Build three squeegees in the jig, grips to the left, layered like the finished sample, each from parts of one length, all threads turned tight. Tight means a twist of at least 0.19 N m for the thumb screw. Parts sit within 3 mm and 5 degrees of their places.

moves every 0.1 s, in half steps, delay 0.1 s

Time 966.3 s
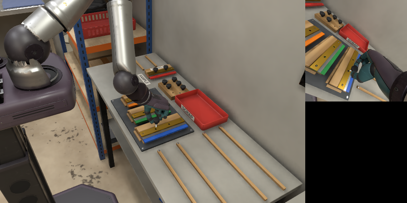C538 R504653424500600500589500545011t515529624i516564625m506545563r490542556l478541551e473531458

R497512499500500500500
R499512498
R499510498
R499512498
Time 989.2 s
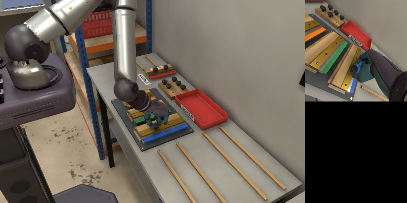C538 R503660424500600500589500545010t513529624i517563625m507545569r490542562l479541556e477538460

Rt503498500i498503500
Rt502496500i499505500
Rt499496500i500504500
Rt493498500i507502500
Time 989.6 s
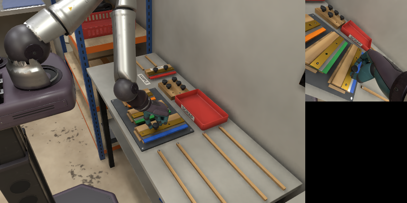C538 R503660424500600500589500545015t517526625i515567625m507545569r490542562l479541556e476538460

Rt486503500i513497500
Rt484507500i515493500
Rt489509500i510492500
Rt499510500i502491499
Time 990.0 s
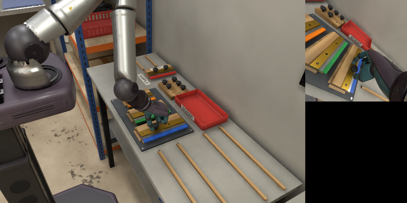C538 R503660424500600500589500545011t501528625i529564626m507545569r490542562l479541556e476538460

Rt507512499i495488497
Rt510513498i492487496
Rt511508499i494492497
Rt511507499
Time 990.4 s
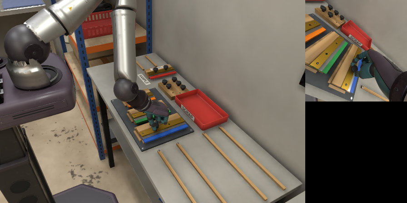C538 R503660424500600500589500545001t501535625i528558625m507545569r490542562l479541556e476538460

Rt512507499i495492497
Rt512508497i494492496
Rt512509497i493492496
Rt512511496i494491496
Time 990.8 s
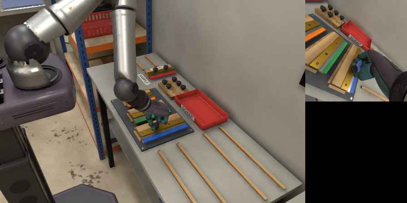C538 R503660424500600500589500545007t506531625i524561626m507545569r490542562l479541556e476538460

Rt511512496i495489496
Rt510513496
Rt509514496
Rt504499500i498502500
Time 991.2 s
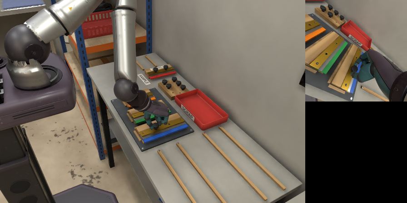C538 R503660424500600500589500545011t514528625i516563625m507545569r490542562l479541556e477538460

Rt502496499i498505500
hold
Rt496497500i504503500
Rt489501500i511499500
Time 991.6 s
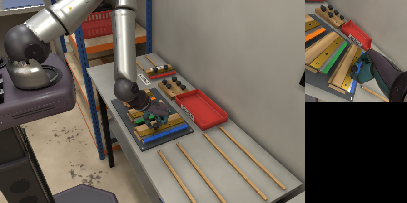C538 R503660424500600500589500545016t516525624i515568625m507545569r490542562l479541556e476538460

Rt484505500i515495500
Rt486508500i513493500
Rt494509500i505492499
Rt504511500i497489498
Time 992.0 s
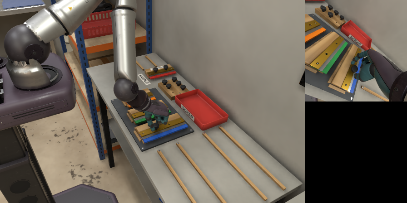C538 R503660424500600500589500545009t500530624i531563626m507545569r490542562l479541556e476538460

Rt510513499i493487497
Rt511508500
R499500498t511507499i495492497
Ri494492497
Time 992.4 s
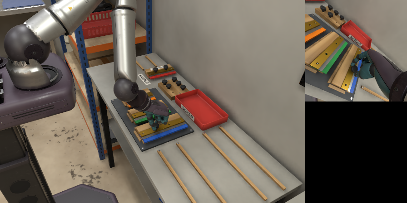C538 R503660424500600500589500545002t502534625i528557625m507545569r490542562l479541556e476538460

Rt512508498i494492496
Rt512509497i493492496
Rt513510497i494491496
Rt513511496i494490496
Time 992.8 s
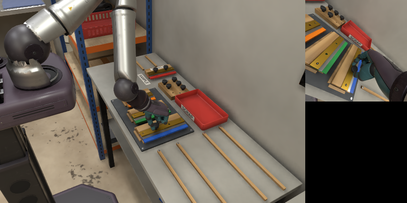C538 R503660424500600500589500545007t506531625i523561626m507545569r490542562l479541556e476538460

Ri495489496
Rt510514496
Rt505500500i498501500
Rt502497499i499504500
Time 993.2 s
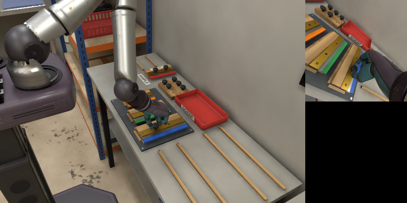C538 R503660424500600500589500545011t515528625i515563625m507545569r490542562l479541556e477538460

Rt501496499i499505500
Rt498497500i502503500
Rt491499500i508501500
Rt485504500i514496500
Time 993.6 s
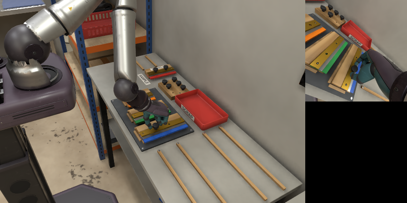C538 R503660424500600500589500545017t515525624i516568626m507545569r490542562l479541556e477538460

Rt484507500i514493500
Rt491509500i508492499
Rt501510500i500490499
Rt508513499i494488497
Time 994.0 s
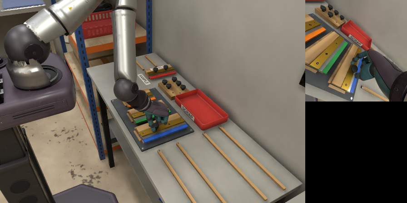C538 R503660424500600500589500545006t499532624i531561625m507545569r490542562l479541556e477538460

Rt510512499i493488497
Rt511508499i495492497
Ri495492497
Rt512507498i495492496
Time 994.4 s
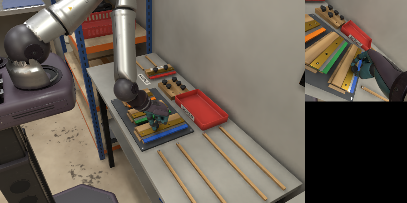C538 R503660424500600500589500545002t502535625i528558625m507545569r490542562l479541556e476538460

Rt512508497i494492496
Rt512509497i493491496
Rt512510497i493491496
Rt512512496i494489496
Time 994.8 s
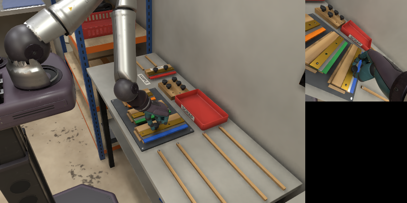C538 R503660424500600500589500545008t508530624i522562625m507545569r490542562l479541556e477538460

hold
Rt508514496i499488497
Rt503498500i499502500
Rt502496500i499505500
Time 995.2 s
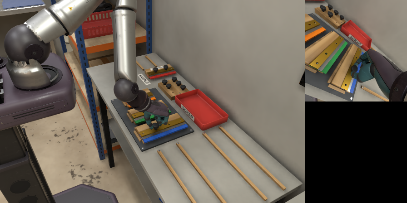C538 R503660424500600500589500545011t515529625i515564626m507545569r490542562l479541556e477538460

Rt501495500
Rt494498500i505503500
Rt487502500i512498500
Rt483506500i515494500
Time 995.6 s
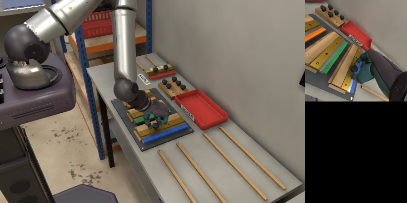C538 R503660424500600500589500545017t513525625i517568626m507545569r490542562l479541556e477538460

Rt488508500i511492500
Rt497510499i503491499
Rt506512499i496489498
Rt510513498i493487496
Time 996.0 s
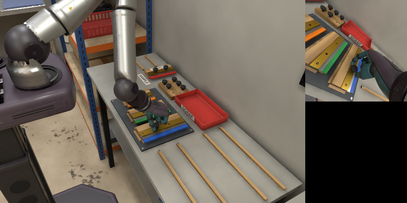C538 R503660424500600500589500545003t500534624i530559625m507545569r490542562l479541556e476538460

Rt511508499i495491497
Rt511507499i495492497
Rt512507499i495492497
Rt512508498i494492496
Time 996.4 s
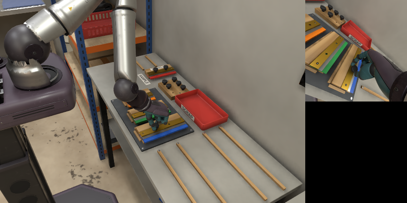C538 R503660424500600500589500545003t503534624i527558625m507545569r490542562l479541556e477538460

Rt512509497i493492496
Rt512510497i493491496
Rt512511496i494490496
Rt511513496i496489496
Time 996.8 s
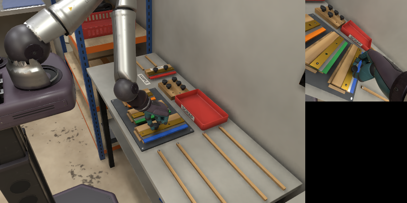C538 R503660424500600500589500545009t509530625i520563626m507545569r490542562l479541556e477538460

Rt510514496
Rt505499500i498501500
Rt503496500i499504500
Rt501495500i499505500
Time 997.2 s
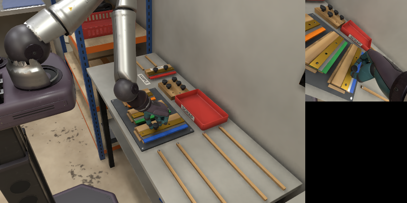C538 R503660424500600500589500545012t516528625i515565625m507545569r490542562l479541556e477538460

Rt497497500i503503500
Rt489500500i509500500
Rt484505500i514495500
Rt485508500i514493500
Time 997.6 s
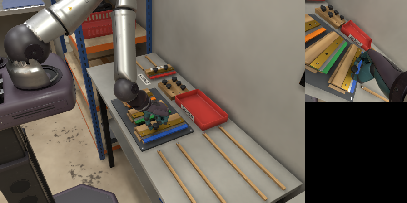C538 R503660424500600500589500545017t510525625i521568626m507545569r490542562l479541556e477538460

Rt493509499i507492499
Rt503511499i499490498
Rt509513499i493487497
Rt512508500
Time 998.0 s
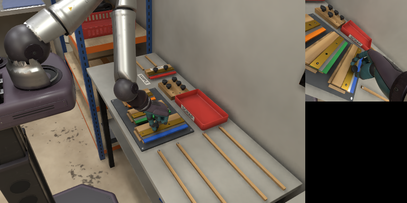C538 R503660424500600500589500545002t501535624i529558625m507545569r490542562l479541556e476538460

hold
Rt511507499i495492497
Rt511508498i494492496
Rt512509497i493492496
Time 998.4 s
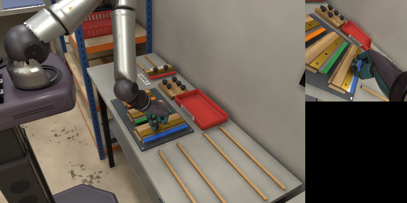C538 R503660424500600500589500545004t503533625i527559626m507545569r490542562l479541556e476538460

Rt512510497i493491496
Rt513511496i494490496
Rt512512496i495489496
hold
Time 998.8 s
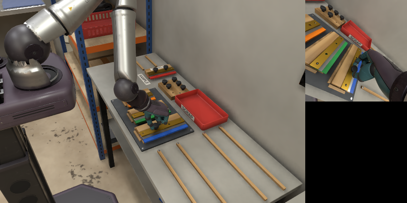C538 R503660424500600500589500545010t511529625i519563626m507545569r490542562l479541556e477538460

Rt505500500i498501500
Rt503498499i499503500
Rt502496500i499505500
Rt499497500i500504500
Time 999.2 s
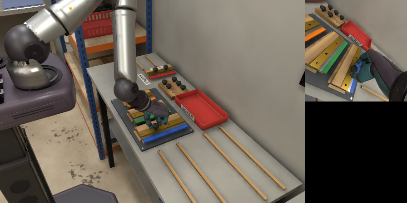C538 R503660424500600500589500545013t516527624i515566626m507545569r490542562l479541556e477538460

Rt492498500i506502500
Rt486503500i513497500
Rt484507500i515493500
Rt489508500i510492500
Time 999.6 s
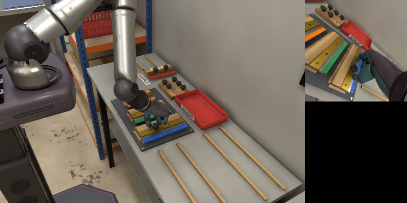C538 R503660424500600500589500545015t506526625i524567626m507545569r490542562l479541556e477538460

R499500498t499510500i502491499
Rt507512499i495488497
Rt510513498i493487496
Rt511507499i494491497
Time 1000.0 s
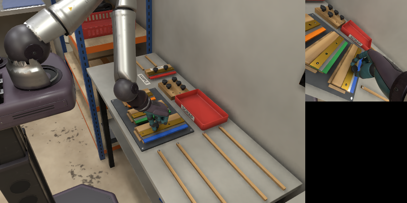C538 R503660424500600500589500545001t501535625i529557625m507545569r490542562l479541556e477538460

Ri495492497
Rt512507499i495492497
Rt512508498i494492497
Rt513509497i493492496
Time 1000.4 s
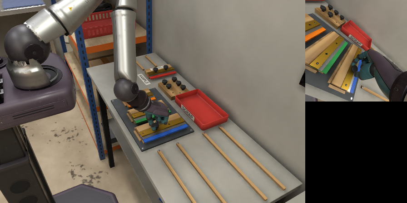C538 R503660424500600500589500545004t504533625i527559626m507545569r490542562l479541556e477538460

Rt513510497i493491496
Rt512512496i494490496
Rt511513496
hold
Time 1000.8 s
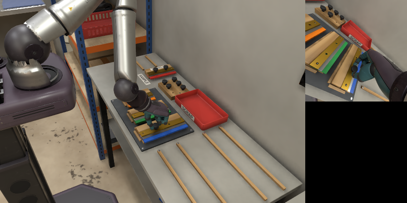C538 R503660424500600500589500545010t512529625i518563626m507545569r490542562l479541556e477538460

Rt504499500i498502500
Rt502496500i498505500
hold
Rt496497500i504503500
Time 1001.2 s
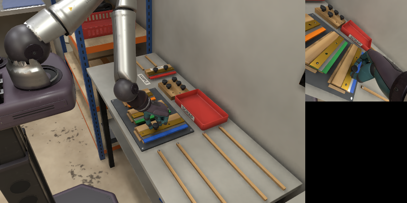C538 R503660424500600500589500545014t516526625i515567626m507545569r490542562l479541556e477538460

Rt489501500i511499500
Rt484505500i515495500
Rt486508499i513493499
Rt495509499i505491499
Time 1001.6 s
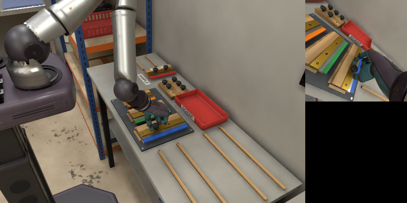C538 R503660424500600500589500545013t503527625i528565626m507545569r490542562l479541556e477538460

Rt504511499i497489498
Rt510513499i493487497
Rt511508500
Ri495492497
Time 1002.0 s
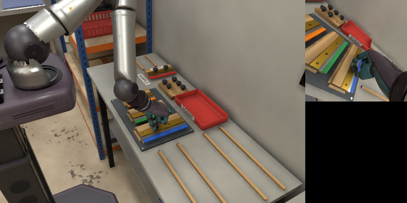C538 R503660424500600500589500545002t502535624i529557625m507545569r490542562l479541556e477538460

Rt511508499i494492497
Rt512508498
Rt512509497i493492496
Rt513510497i494491496
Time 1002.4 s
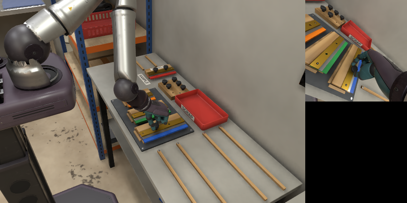C538 R503660424500600500589500545005t504532625i525560626m507545569r490542562l479541556e476538460

Rt513511496i494490496
Rt512512496i495489496
hold
Rt505500500i497501500
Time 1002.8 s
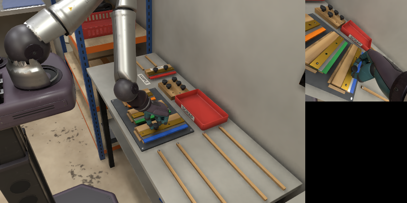C538 R503660424500600500589500545010t514529625i517563626m507545569r490542562l479541556e477538460

Rt502497500i498504500
Rt501496500i499505500
Rt498497500i502503500
Rt491499500i508501500
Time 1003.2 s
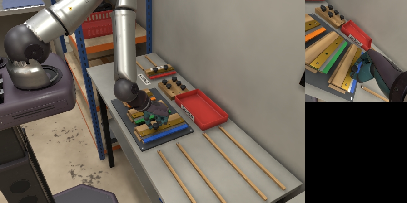C538 R503660424500600500589500545016t516526625i515567626m507545569r490542562l479541556e477538460

Rt485504500i513496500
Rt484507500i514493500
Rt491509499i508492499
Rt501510499i501490498
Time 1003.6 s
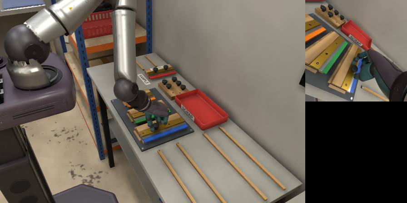C538 R503660424500600500589500545010t500529625i529563626m507545569r490542562l479541556e477538460

Rt509513499i495488497
Rt510512499i493488497
Rt511507500i494492498
Rt511507499
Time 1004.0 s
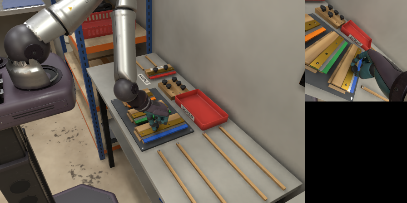C538 R503660424500600500589500545001t502535625i528557625m507545569r490542562l479541556e477538460

Rt512507498i495493496
Rt512508497i494492496
Rt512509497i493492496
Rt512511496i493491496
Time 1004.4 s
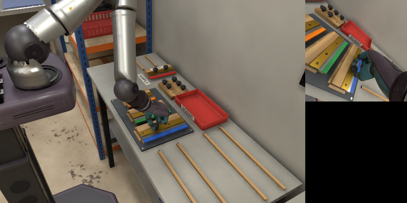C538 R503660424500600500589500545007t506531625i524561625m507545569r490542562l479541556e477538460

Rt512512496i495490496
Ri497489496
Rt508514496i499488497
Rt503498500i498502500
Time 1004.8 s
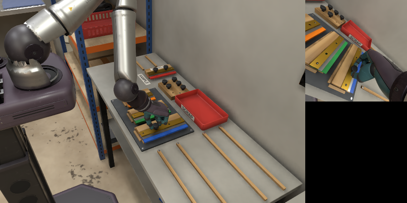C538 R503660424500600500589500545010t514529625i516563625m507545569r490542562l479541556e477538460

Rt502496500i499505500
Rt500495500
Rt494498500i505502500
Rt487502500i512498500
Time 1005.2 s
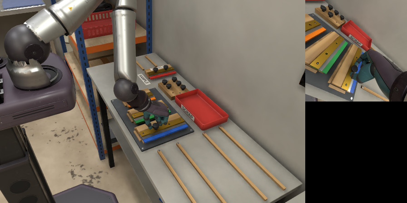C538 R503660424500600500589500545016t516525625i515568625m507545569r490542562l479541556e477538460

Rt484506500i515494500
Rt488508500i511492500
Rt496509499i503491499
Rt505512499i496489498
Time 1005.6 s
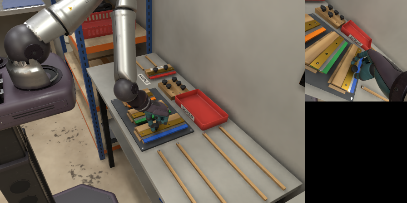C538 R503660424500600500589500545008t499530625i531562626m507545569r490542562l479541556e477538460

Rt510513498i493488496
Rt511508500i494491498
Rt511507499i495492497
Rt512507499i495492497
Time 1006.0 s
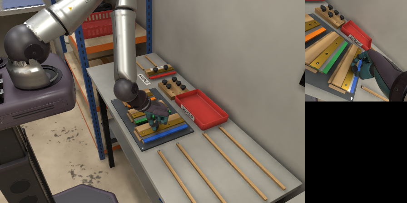C538 R503660424500600500589500545002t502534625i527558626m507545569r490542562l479541556e477538460

Rt512508498i495492496
Rt513509497i494492496
Rt513510497i494491496
Rt512511496i493490496
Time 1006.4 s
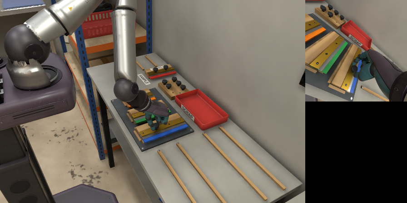C538 R503660424500600500589500545007t507531625i523561626m507545569r490542562l479541556e477538460

Rt511512496
Rt510513496
Rt504500500i498501500
Rt502497500i499504500
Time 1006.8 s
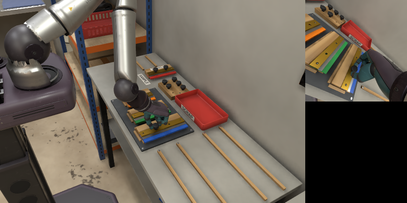C538 R503660424500600500589500545010t515529625i516563625m507545569r490542562l479541556e477538460

Rt501496500i499505500
Rt497497500i503503500
Rt489500500i509500500
Rt484504500i514495500
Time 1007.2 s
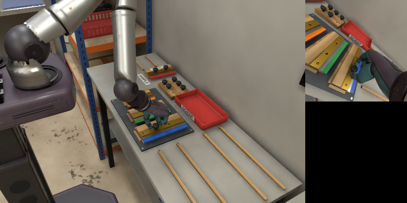C538 R503660424500600500589500545017t515525625i516568626m507545569r490542562l479541556e477538460

Rt485507500i514493500
Rt493509499i507492499
Rt503511499i499490498
Rt509513499i493487497
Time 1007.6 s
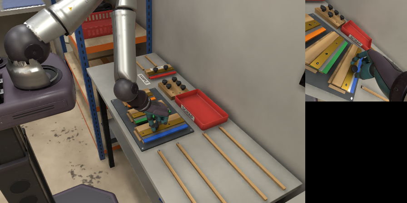C538 R503660424500600500589500545005t499532625i531560625m507545569r490542562l479541556e477538460

R499500498t512508500
hold
Rt511507499i495493497
Rt511508498i494492496
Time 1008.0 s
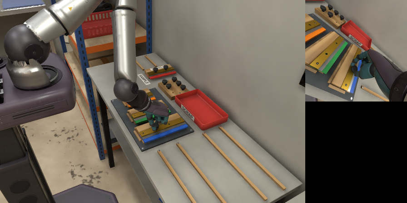C538 R503660424500600500589500545002t503534625i528558625m507545569r490542562l479541556e477538460

Rt512508497i493492496
Rt512510497i493492496
Rt513511496i494491496
Rt512512496i495489496
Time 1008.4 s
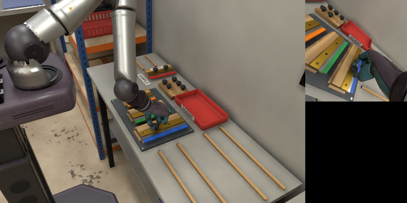C538 R503660424500600500589500545009t508530625i521562625m507545569r490542562l479541556e477538460

Rt510513496
Rt505500499i497501500
Rt503498499i499503500
Rt502496500i499505500
